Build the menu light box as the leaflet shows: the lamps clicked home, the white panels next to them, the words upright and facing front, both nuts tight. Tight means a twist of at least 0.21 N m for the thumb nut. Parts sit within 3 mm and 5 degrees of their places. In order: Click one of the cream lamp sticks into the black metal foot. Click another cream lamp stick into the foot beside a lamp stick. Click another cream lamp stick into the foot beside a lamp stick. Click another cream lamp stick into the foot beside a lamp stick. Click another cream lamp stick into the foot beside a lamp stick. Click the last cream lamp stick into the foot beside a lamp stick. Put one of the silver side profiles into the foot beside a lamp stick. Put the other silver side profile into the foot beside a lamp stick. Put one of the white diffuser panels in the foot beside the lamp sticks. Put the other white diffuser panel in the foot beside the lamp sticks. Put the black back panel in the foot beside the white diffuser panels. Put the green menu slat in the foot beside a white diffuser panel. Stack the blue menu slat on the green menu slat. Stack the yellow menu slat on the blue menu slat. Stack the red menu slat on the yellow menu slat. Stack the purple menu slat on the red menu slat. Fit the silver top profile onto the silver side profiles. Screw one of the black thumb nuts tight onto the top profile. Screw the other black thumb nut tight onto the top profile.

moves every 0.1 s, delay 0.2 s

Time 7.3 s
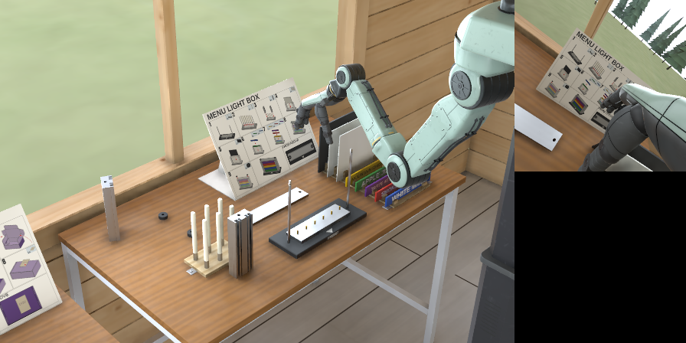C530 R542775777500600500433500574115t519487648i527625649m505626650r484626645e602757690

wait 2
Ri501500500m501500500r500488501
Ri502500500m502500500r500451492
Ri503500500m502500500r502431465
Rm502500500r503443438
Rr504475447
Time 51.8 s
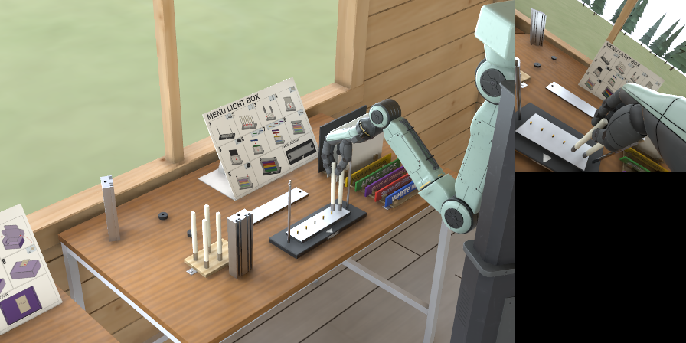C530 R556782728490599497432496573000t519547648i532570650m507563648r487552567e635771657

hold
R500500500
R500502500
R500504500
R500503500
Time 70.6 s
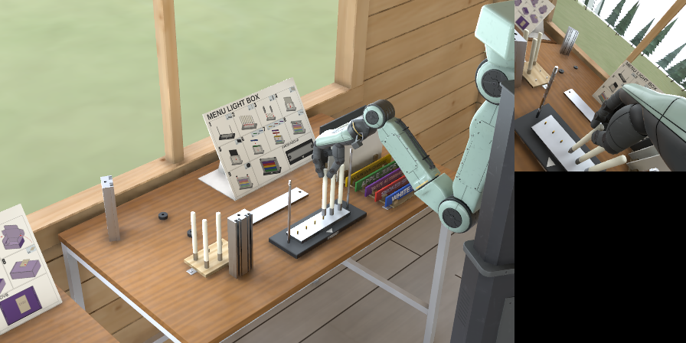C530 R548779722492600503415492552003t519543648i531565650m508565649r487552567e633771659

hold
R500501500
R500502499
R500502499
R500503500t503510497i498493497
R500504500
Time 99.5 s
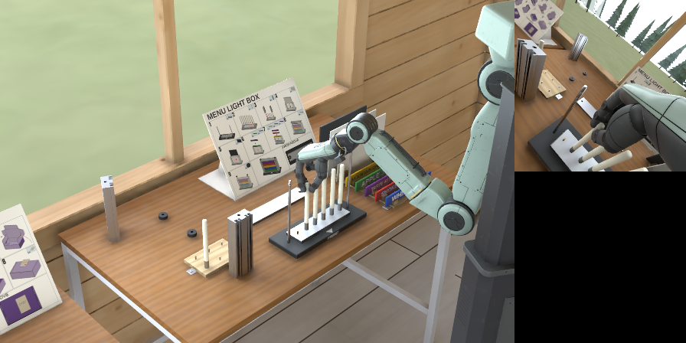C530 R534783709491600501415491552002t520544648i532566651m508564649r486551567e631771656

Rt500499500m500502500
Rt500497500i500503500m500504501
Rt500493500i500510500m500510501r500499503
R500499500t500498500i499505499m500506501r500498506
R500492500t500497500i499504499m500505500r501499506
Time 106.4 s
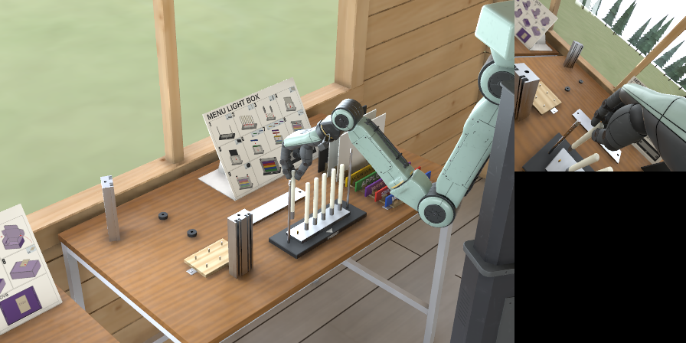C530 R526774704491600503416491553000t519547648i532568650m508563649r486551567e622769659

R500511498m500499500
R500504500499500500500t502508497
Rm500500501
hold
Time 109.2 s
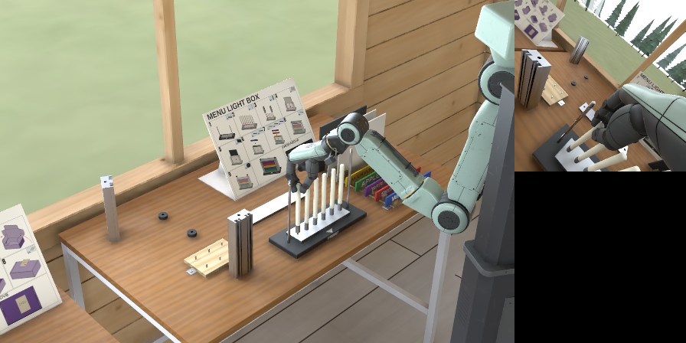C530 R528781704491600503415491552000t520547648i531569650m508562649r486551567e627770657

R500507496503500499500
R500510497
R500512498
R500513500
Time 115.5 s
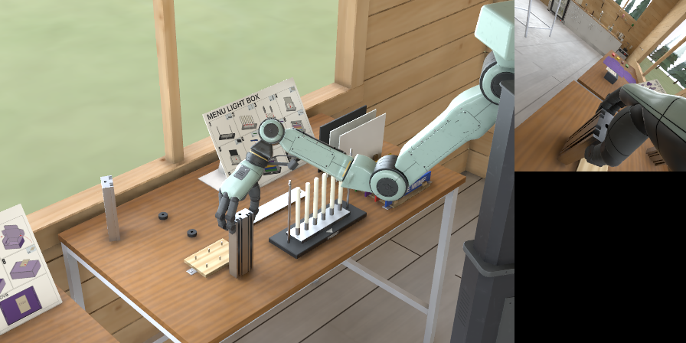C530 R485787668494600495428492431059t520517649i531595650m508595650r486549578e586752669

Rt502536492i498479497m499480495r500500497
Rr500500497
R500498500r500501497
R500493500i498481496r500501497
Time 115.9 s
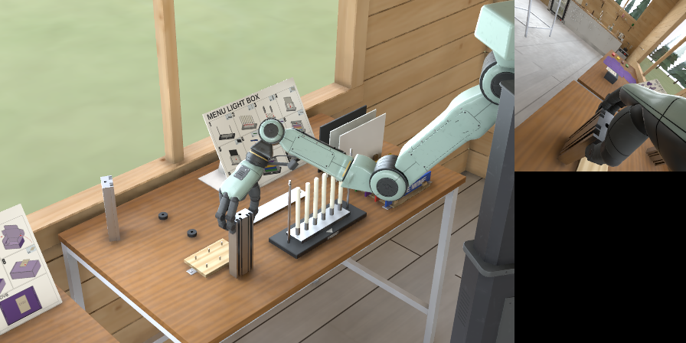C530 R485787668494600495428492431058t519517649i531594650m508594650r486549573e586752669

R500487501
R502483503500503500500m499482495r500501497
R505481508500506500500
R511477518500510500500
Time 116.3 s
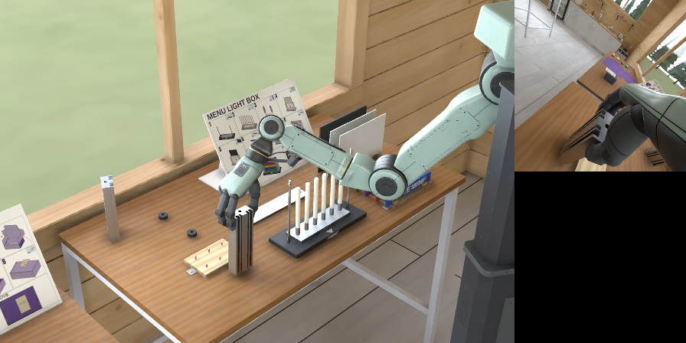C530 R485782669494600495427492432058t519517649i530593650m508593650r486550570e586752669

R516474529500513500500m500482495r500501498
R520474536500514500500
R522475541500515499500
R522476543500515499500
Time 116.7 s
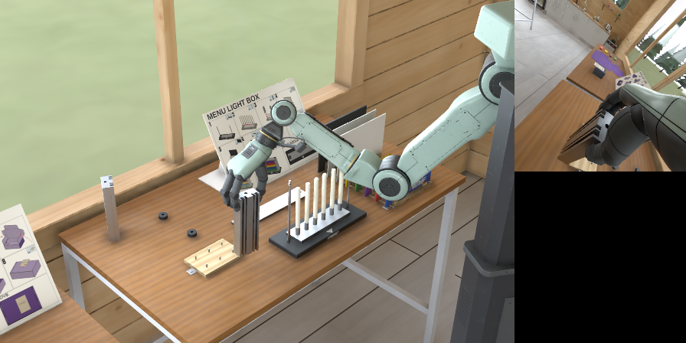C530 R492772680493600496416492447058t519517649i530593650m508593650r486551567e590754672

R522477543500515500500
R522478544500515500500
R522479545500516499500
R523480545500516499500
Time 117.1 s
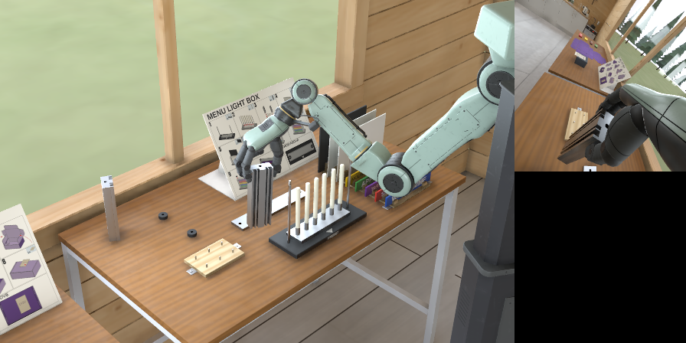C530 R502761702492600498405492471058t519517649i530593650m508593650r486551567e594754679

R523480544500515499500
R523480544501515499500
R523479544501515500500
R523480544500515500500
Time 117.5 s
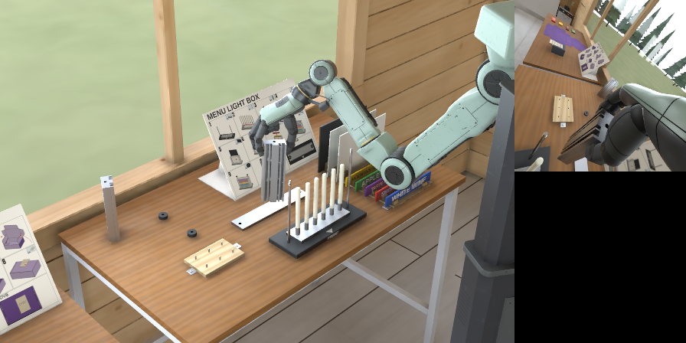C530 R511753720492600499401492491058t519517649i530593650m508593650r486551567e597753686

R523480545500515499500
R524480545501515499500
R525480544501516500500
R525480543500516500500
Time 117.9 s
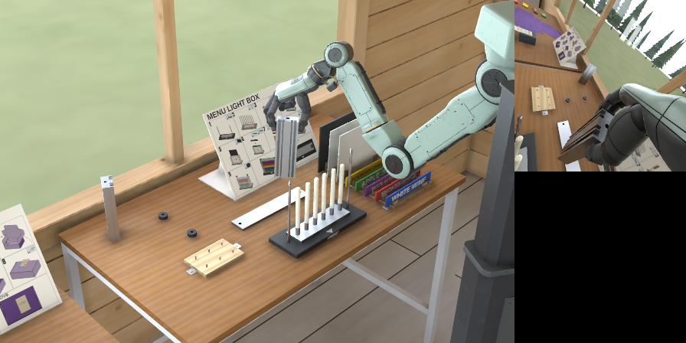C530 R522745739492600501401492514058t519517649i530593650m508593650r486551567e599749695

R525480543500515499500
R525480542501515499500
R526480542501515500500
R526479542501514500500
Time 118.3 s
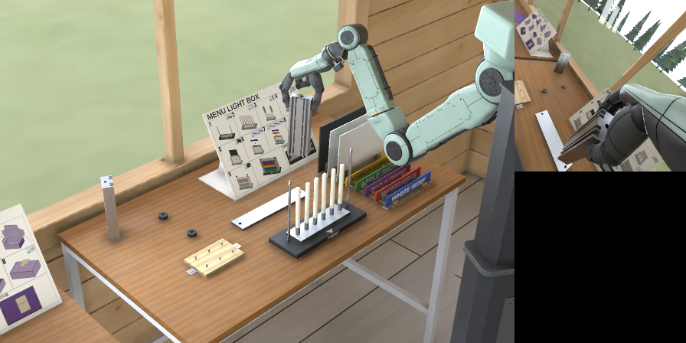C530 R533736759493600502407493537058t519517649i530593650m508593650r486551567e602745704

R527479541501514500500
R528479541500515500500
R528479540500515499500
R526479538501513499500
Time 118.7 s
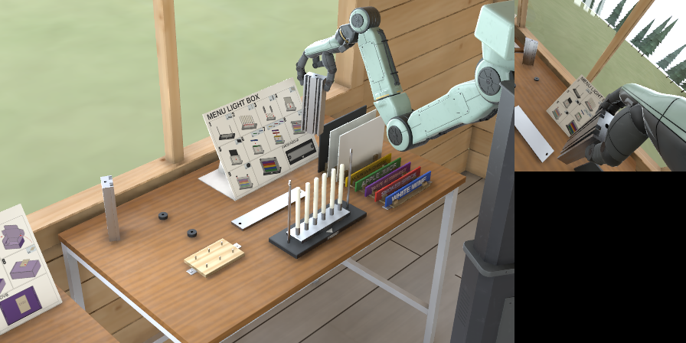C530 R546726780494600504420493559058t519517649i530593650m508593650r486551567e605738714

R523480533501512500500
R518485525501509500500
R513490516501506500500
R506494508
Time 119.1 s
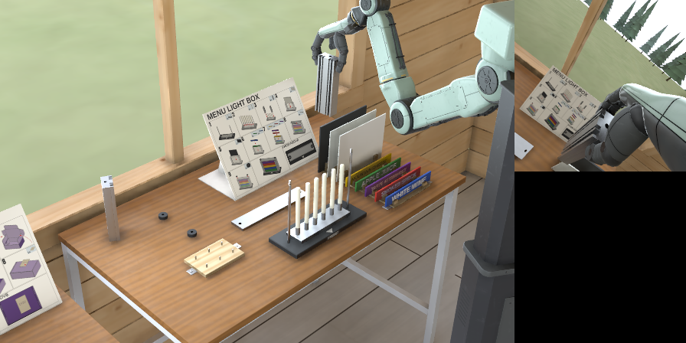C530 R555719793494600505430493571058t519517649i530593650m508593650r486551567e607731722

hold
R500499499
hold
hold
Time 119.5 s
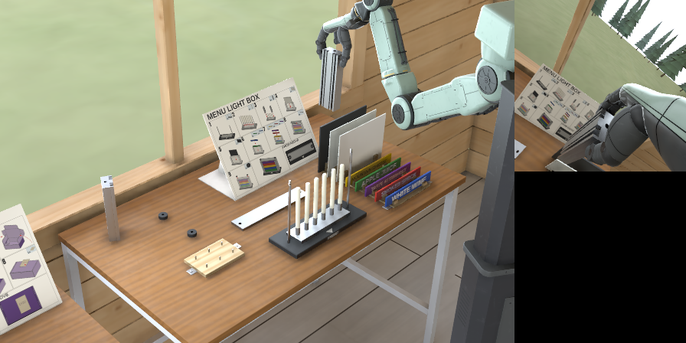C530 R556718794495600505431492572058t519517649i530593650m508593650r486551567e608730723

hold
B497500500
B489500500
B478500501
B467500505
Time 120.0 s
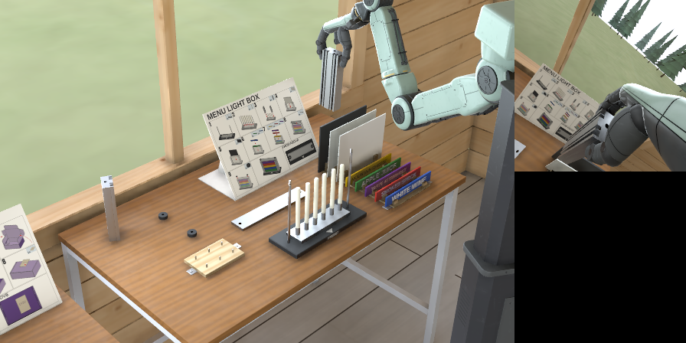C530 R557719794495600505431492572058t519517649i530593650m508593650r486551567e609730722

B457499508
B450499508
B446499506
R500499500500501500500 B444499505
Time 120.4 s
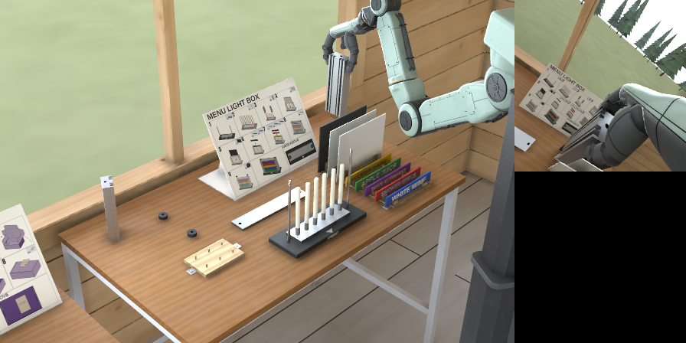C530 R561719779495600505432492572058t519517649i530593650m508593650r486551567e612730704

R501500501 B445499504
B450499503
B456499502
B465499502
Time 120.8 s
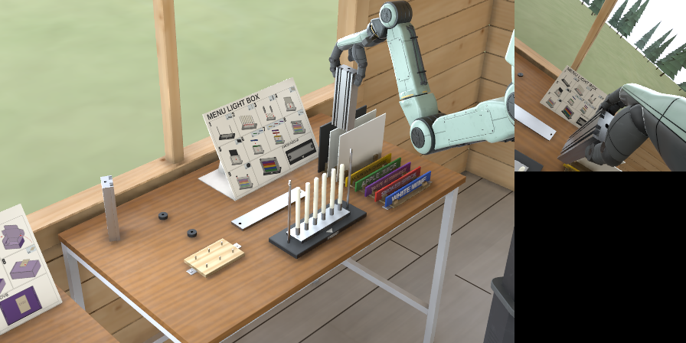C530 R566718754495600506432492573058t519517649i530593650m508593650r486551567e617730681

B476499501
B488499500
hold
hold
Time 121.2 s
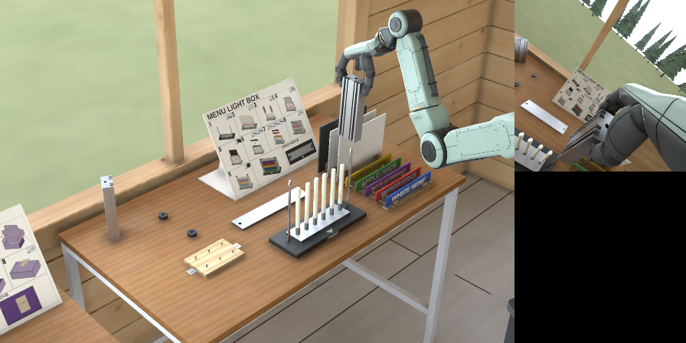C530 R567718740494600506431492572058t519517649i530593650m508593650r486551567e619730669

hold
hold
hold
hold
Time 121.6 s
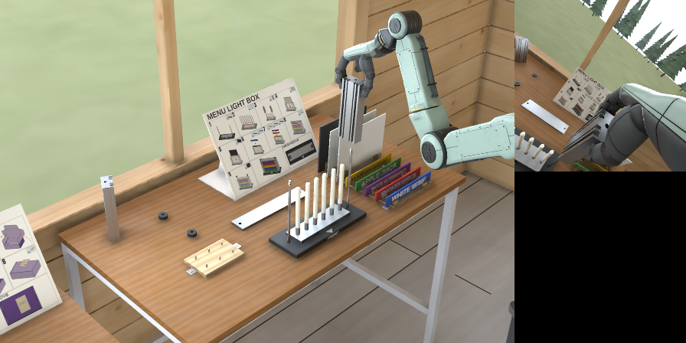C530 R567719741495600505431492572058t519517649i530593650m508593650r486551567e619730670

Rt501537491i500481497
hold
hold
R500499499 B500500500
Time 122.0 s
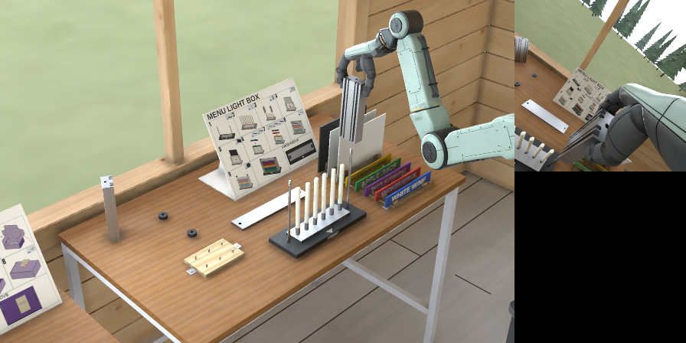C530 R568719741495600505431492572058t518517649i531593650m508594650r486551567e619730670

R500504499499501499500
R500511501498502499500t504537491
R499514501
R500513501
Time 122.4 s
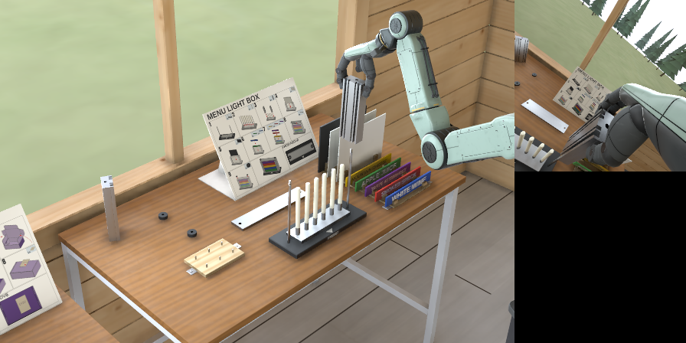C530 R568721741496600504432494574058t518517649i532593650m508594650r486551567e619730669

R500507500
hold
Rt505537492i498482497
hold
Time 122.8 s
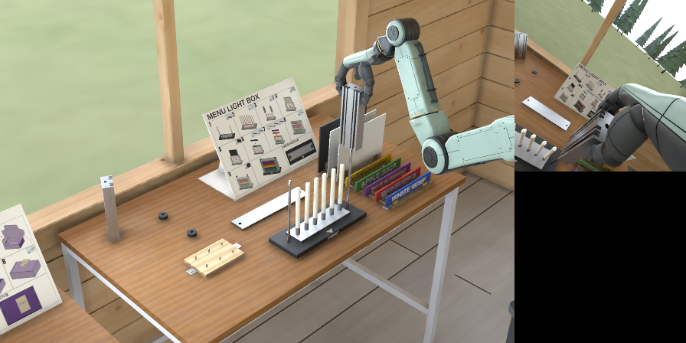C530 R568725741496600504433494574058t518517649i532593650m508594650r486551567e620733668

hold
R501501500500501499500
R501503501500502499500
R500504500
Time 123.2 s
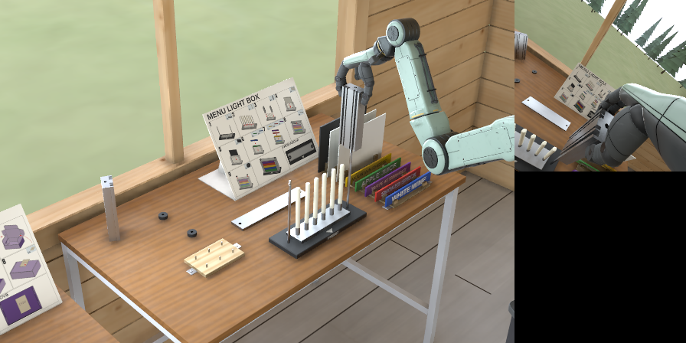C530 R568725741496600504433495574058t519516649i532593650m508593650r486551567e620733668

R500504500
R500504500
R500504500
R500504499
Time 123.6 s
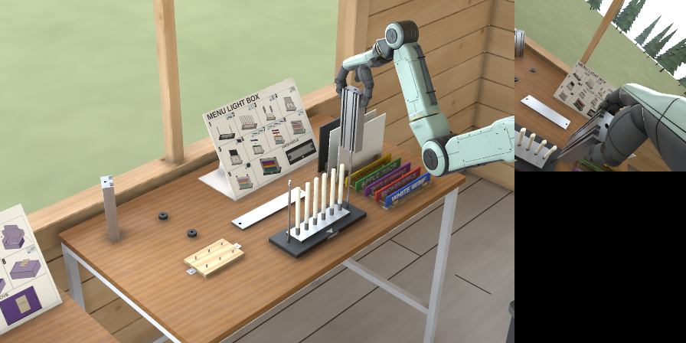C530 R568727742497600504434495575058t519516649i532593650m508593650r486551567e620734667

R501504499
hold
R500500500
R500499500
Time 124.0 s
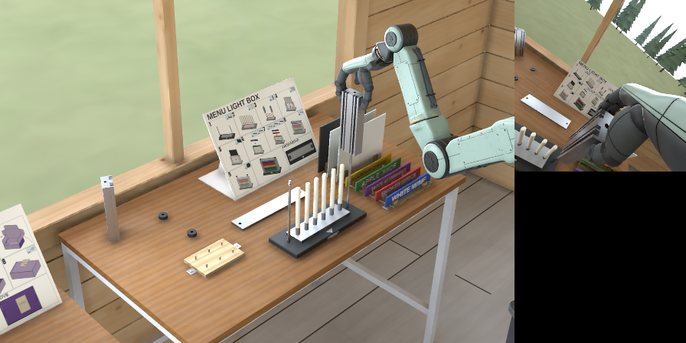C530 R568730741497600504434495575058t519516649i532593650m508593650r486551567e620735666

hold
R500500500
R500507500t505538491
R501515499
R501526499
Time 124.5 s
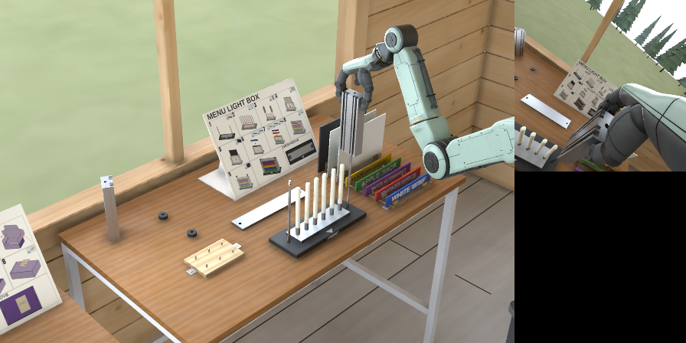C530 R568730742497600504434495575058t519516649i532593650m508593650r486551567e620736665

R500535500
R500540500
R500541500500499500500
R500541499
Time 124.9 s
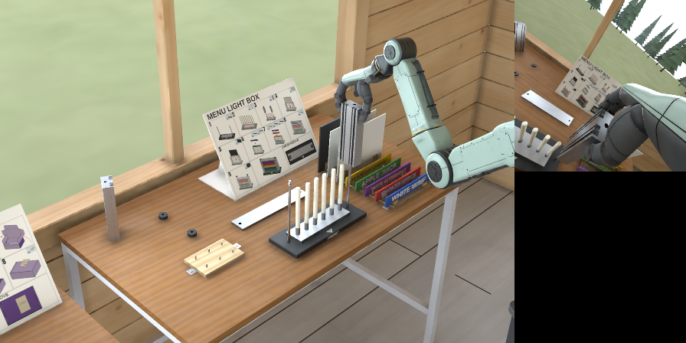C530 R568743742497600503434495575058t521516649i532593650m508593650r486551567e623743659

R501541499
R501541500500500500500
R500541500
R500538499
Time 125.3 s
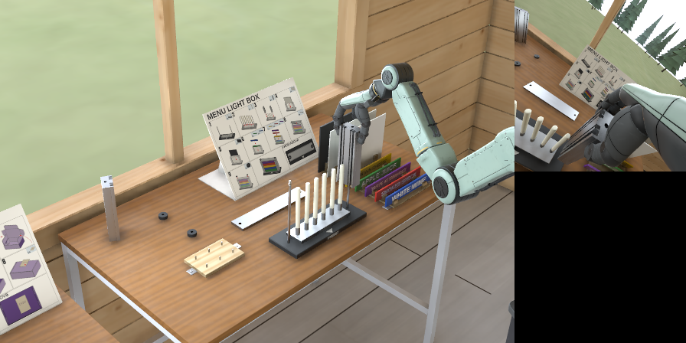C530 R568764742497600503433496574058t521516649i532593650m508593650r486551567e627749653

R500533499
R500523499t502537491i498481496
R500515499
R500509500
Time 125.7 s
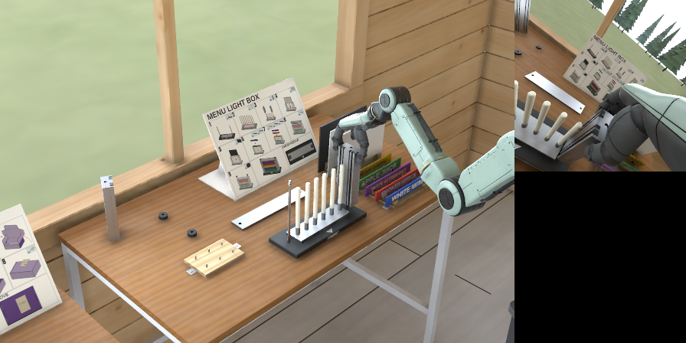C530 R568778742497600503433496574058t521516649i531593650m508593650r486551567e629753648

R500506500
R500503500
hold
hold
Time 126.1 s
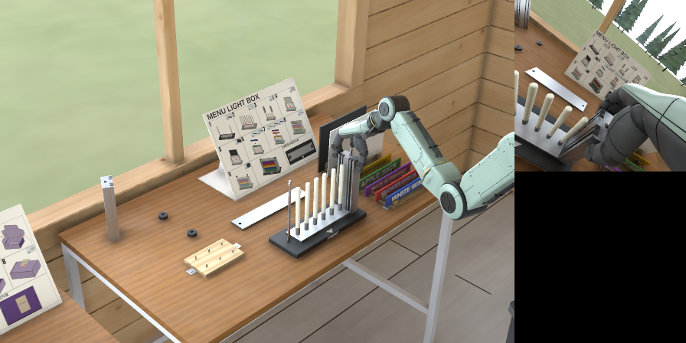C530 R568782742497600503433495574058t520516649i531593650m508593650r486551567e629754647

Rt501519498i499491499m500491499
R500500500t501500500i500500501m500499500
Rt500499500i500501500m500501500
hold
Rt500501500i500501500m500501500
Rt500500499i500501500m500501500
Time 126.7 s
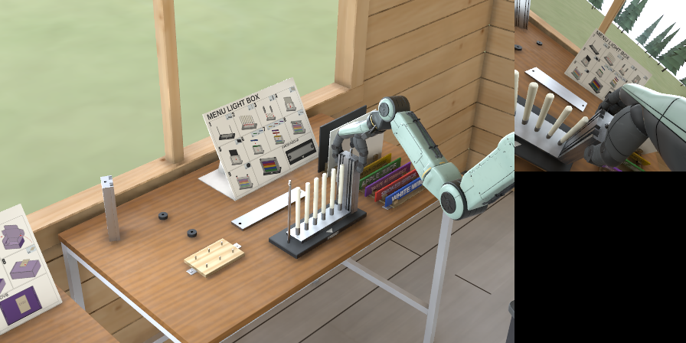C530 R568782742497600503433495574063t520514649i531595650m508595650r486551567e629754647

Rt500496500i500505500m500505500r500500501
R500498500t500493500i500507500m500509500r500498506
R500490500t500493500i500509500m500509500r500497508
R500480500t500497500i500505500m500505500r500497508
R500474500r500499506
R500474500r500500504
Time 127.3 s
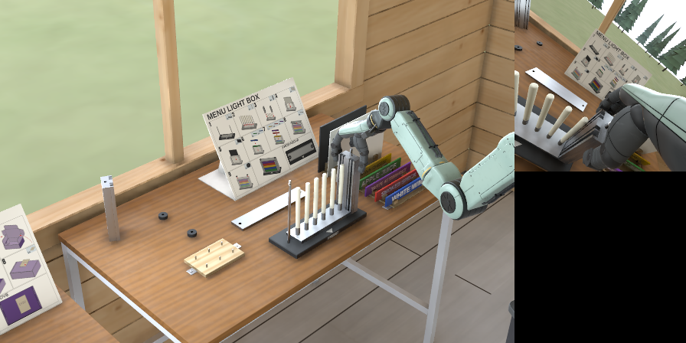C530 R568778742497600503433495574079t520507648i531604650m509605650r486548575e629753648

R500484500t500501500
Rr500500501
hold
Rr500500501
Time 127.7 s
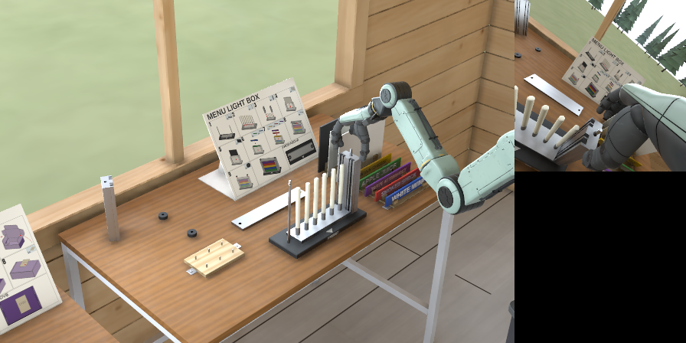C530 R568771741497600503433495574079t520507649i531604650m509605650r486548579e628751650

R501499500t500498500i499502500m500502500
R504495501500502500500t500497500i499503500m500503500
R508490502500506500500
R512485504500511500500
R516481506500515500500
